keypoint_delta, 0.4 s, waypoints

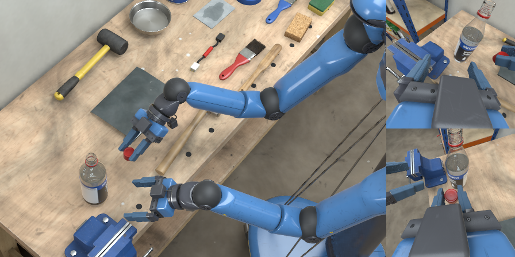R -60 1594 916, -57 59 -57, -71 0 71, 34. L -38 1607 773, -85 51 15, 17 0 98, 94. Camera 2655, 7 84 53, 100 -8 0

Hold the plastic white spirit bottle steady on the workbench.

R438425498519499496559500441 L483507529502500502500500503
